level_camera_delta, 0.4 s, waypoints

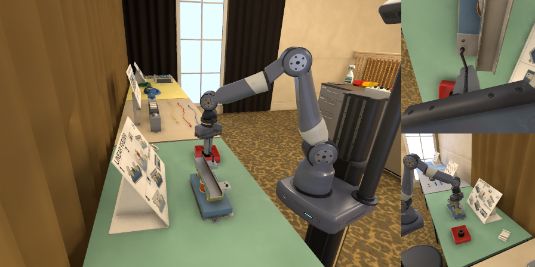R 38 447 897, -1 100 0, -83 0 -56, 4. Base. Camera 586, 1 38 93, 100 -2 0

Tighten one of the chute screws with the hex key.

R511500505500535499496 B500500500
